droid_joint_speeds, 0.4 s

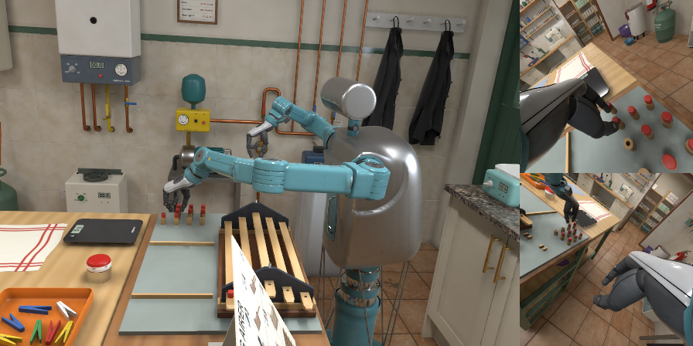R joints 97 82 -59 137 88 -77 51, 414 -268 1048, -2 17 -99, 99 14 0, 14, tips 15 27 125, 15 67 126, 7 43 74. L joints 106 17 -100 71 67 -58 71, 682 56 934, 1 -18 -98, -100 -7 1, 12, tips 15 -28 124, 15 -66 126, 6 -43 74. Torso joints 231. Base. Camera 448 1413 1516, -3 -95 -31, -100 1 6

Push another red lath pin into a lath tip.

[0.00, 0.00, 0.00, 0.00, 0.00, 0.00, 0.00, 0.86, 0.000, 0.000, 0.000, 0.000, 0.000, 0.000, 0.000, 0.000, 0.000, -0.09, -0.01, -0.02, -0.02, -0.08, 0.06, 0.04, 0.88, 0.000, 0.000, 0.000, 0.000, 0.000, 0.000, 0.000, 0.000, 0.000, 0.000, 0.000, 0.000, 0.000]
